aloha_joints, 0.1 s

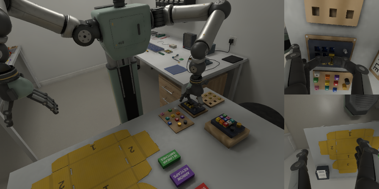R joints -7 126 -1 105 -70 32 23, 420 -525 262, 0 0 -100, 0 100 0, 126, tips 0 -75 145, 23 74 147, 0 74 147, -23 74 147. L joints 98 35 -119 108 -64 -1 -19, 487 181 26, 1 -1 -100, 100 1 1, 2, tips 0 11 129, 23 -89 140, 0 -9 131, -23 -79 145. Torso joints 715. Base. Camera 998 -339 603, -76 33 -56, 46 88 -10
[1.716, 0.616, -2.077, 1.877, -1.122, -0.018, -0.334, 0.02, 0.000, 0.011, 0.129, 0.023, -0.089, 0.140, 0.000, -0.009, 0.131, -0.023, -0.079, 0.145, -0.130, 2.195, -0.013, 1.829, -1.228, 0.551, 0.395, 1.00, 0.000, -0.075, 0.145, 0.023, 0.074, 0.147, 0.000, 0.074, 0.147, -0.023, 0.074, 0.147, 0.715, 0.000, 0.000, 0.000]

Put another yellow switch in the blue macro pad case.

[1.729, 0.623, -2.070, 1.889, -1.135, -0.008, -0.329, 0.03, 0.000, 0.012, 0.129, 0.023, -0.092, 0.138, 0.000, -0.010, 0.131, -0.023, -0.084, 0.143, -0.129, 2.195, -0.013, 1.830, -1.229, 0.551, 0.394, 1.00, 0.000, -0.075, 0.145, 0.023, 0.074, 0.147, 0.000, 0.074, 0.147, -0.023, 0.074, 0.147, 0.715, 0.000, 0.000, 0.000]
